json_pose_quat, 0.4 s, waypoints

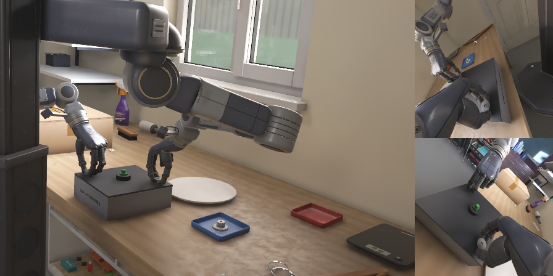R 428 -94 90, 1 -1 -100, 36 93 0, 17, tips 15 30 124, 24 63 126, 6 61 125, -10 42 56, -22 42 51. L 375 114 89, 0 0 -100, 16 99 0, 17, tips 14 -31 124, 25 -62 126, 6 -63 125, -10 -42 56, -22 -42 51. Base. Camera -739 -602 523, 93 29 -23, 32 -94 9
{"right": {"position": [0.428, -0.094, 0.090], "rotation": [0.004, 0.185, 0.983, -0.002], "gripper": 0.017, "thumb": [0.015, 0.030, 0.124], "index": [0.024, 0.063, 0.126], "middle": [0.006, 0.061, 0.125], "ring": [-0.010, 0.042, 0.056], "little": [-0.022, 0.042, 0.051]}, "left": {"position": [0.375, 0.114, 0.089], "rotation": [0.002, -0.080, -0.997, 0.001], "gripper": 0.017, "thumb": [0.014, -0.031, 0.124], "index": [0.025, -0.062, 0.126], "middle": [0.006, -0.063, 0.125], "ring": [-0.010, -0.042, 0.056], "little": [-0.022, -0.042, 0.051]}, "base": [0.000, 0.000, 0.000]}

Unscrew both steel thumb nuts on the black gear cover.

{"right": {"position": [0.427, -0.093, 0.090], "rotation": [0.000, -0.014, 1.000, 0.001], "gripper": 0.004, "thumb": [0.015, 0.031, 0.124], "little": [-0.021, 0.041, 0.051]}, "left": {"rotation": [-0.002, 0.118, -0.993, 0.000], "gripper": 0.004, "thumb": [0.014, -0.032, 0.124], "ring": [-0.010, -0.043, 0.056], "little": [-0.021, -0.041, 0.051]}}
